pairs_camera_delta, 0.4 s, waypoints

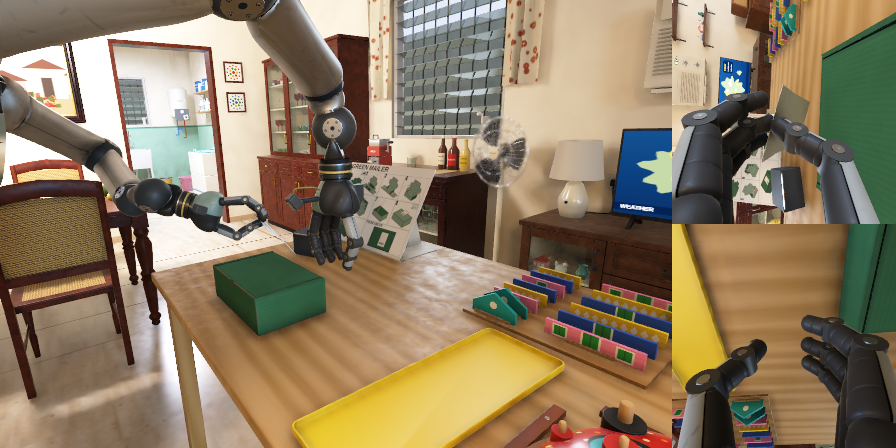R 5 62 720, 4 97 25, -57 -18 80, 33, tips 0 -27 145, 23 25 146, 0 24 146, -23 25 146. L -177 2 880, 95 27 14, -28 96 4, 0, tips 0 -4 139, 23 -23 146, 0 -15 144, -23 -23 147. Base. Camera 411, -4 -97 -25

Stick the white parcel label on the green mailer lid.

R: position x=-49 y=-11 z=+77 rotation rx=-0.1 ry=+0.0 rz=-0.1 grip=+1 thumb thumb_x=+0 thumb_y=-1 thumb_z=+0 index index_x=+0 index_y=+0 index_z=+0 middle middle_x=+0 middle_y=+0 middle_z=+0 ring ring_x=+0 ring_y=+0 ring_z=+0 | L: position x=-8 y=+32 z=+3 rotation rx=-0.1 ry=+0.4 rz=+0.5 thumb thumb_x=+0 thumb_y=-10 thumb_z=-7 index index_x=+0 index_y=+0 index_z=+0 middle middle_x=+0 middle_y=+16 middle_z=-7 ring ring_x=+0 ring_y=+0 ring_z=+0 | base forward=+0 left=+0 turn_left=+0.0
